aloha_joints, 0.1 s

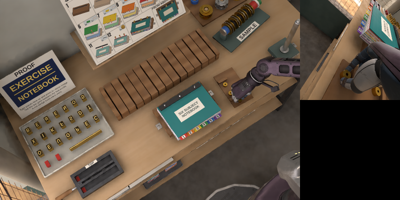R joints 63 69 -95 90 122 -44 -80, 415 -279 18, 0 0 -100, 24 97 0, 5, tips 12 27 104, 13 51 105, 5 37 59, -8 34 52, -17 33 47. Torso joints 688. Base. Camera 140 264 1413, 34 -18 -92, -64 -76 -9
[1.093, 1.205, -1.660, 1.571, 2.130, -0.763, -1.390, 0.06, 0.012, 0.027, 0.104, 0.013, 0.051, 0.105, 0.005, 0.037, 0.059, -0.008, 0.034, 0.052, -0.017, 0.033, 0.047, 0.688, 0.000, 0.000, 0.000]

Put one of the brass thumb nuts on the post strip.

[1.093, 1.205, -1.661, 1.570, 2.129, -0.763, -1.390, 0.00, 0.014, 0.038, 0.101, 0.015, 0.041, 0.101, 0.005, 0.037, 0.057, -0.008, 0.034, 0.051, -0.017, 0.033, 0.045, 0.688, 0.000, 0.000, 0.000]
